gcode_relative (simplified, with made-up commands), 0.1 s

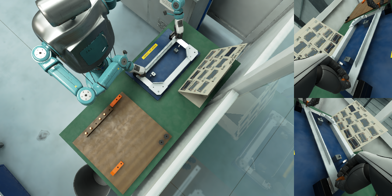R 437 90 74, 0 0 -100, 87 49 0, 6, tips 15 34 124, 21 56 125, 4 54 125. L 442 487 75, 0 0 -100, -86 51 0, 4, tips 15 -37 125, 21 -55 126, 3 -56 126. Base. Camera 755 -206 1201, -15 17 -97, 76 66 0

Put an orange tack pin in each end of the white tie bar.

T1 G91 G1 X0.0 Y0.0 Z0.0 A0.0 B0.0 C0.0 S5.6
T1 M100 (thumb) 0.0 -1.6 0.5
T1 M100 (index) 0.0 1.1 0.0
T1 M100 (middle) 0.0 1.0 0.5
T2 G91 G1 X0.0 Y0.0 Z0.0 A0.0 B0.0 C0.0 S2.2
T2 M100 (thumb) 0.0 2.6 0.5
T2 M100 (index) 0.0 -1.5 0.5
T2 M100 (middle) -0.4 -2.0 0.5
